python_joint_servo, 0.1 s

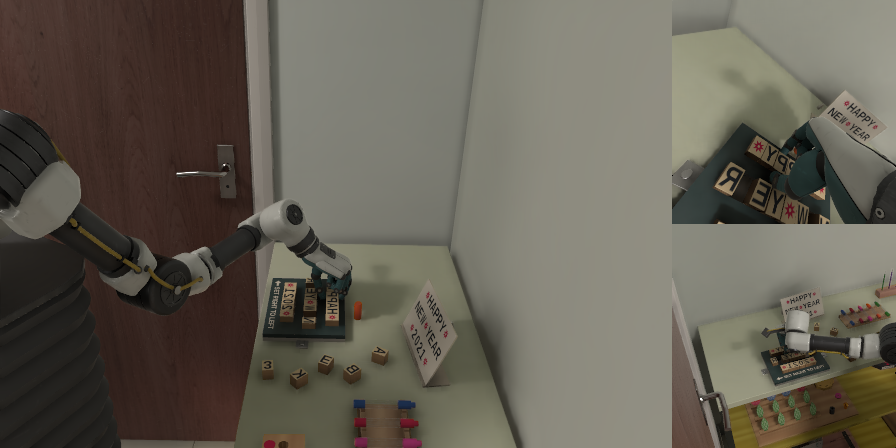R joints 29 5 62 -29 -72 65, 560 -367 853, 0 -1 -100, 47 -88 1, 16, tips 15 24 124, 15 66 125, 7 45 62, -10 42 56, -22 42 51. Torso joints 426. Base. Camera -385 -855 1583, 79 41 -46, 47 -88 2
arm.servo_j([0.502, 0.090, 1.076, -0.506, -1.259, 1.133])
arm.gripper.move(0.016)
arm.move_thumb(0.015, 0.024, 0.124)
arm.move_index(0.015, 0.066, 0.125)
arm.move_middle(0.007, 0.045, 0.062)
arm.move_ring(-0.010, 0.042, 0.056)
arm.move_little(-0.022, 0.042, 0.051)
torso.move(0.426)
base.move(0.000, 0.000, 0.000)

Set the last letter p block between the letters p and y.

arm.servo_j([0.502, 0.090, 1.075, -0.506, -1.259, 1.133])
arm.gripper.move(0.021)
arm.move_thumb(0.015, 0.021, 0.124)
arm.move_index(0.015, 0.069, 0.126)
arm.move_little(-0.021, 0.042, 0.051)
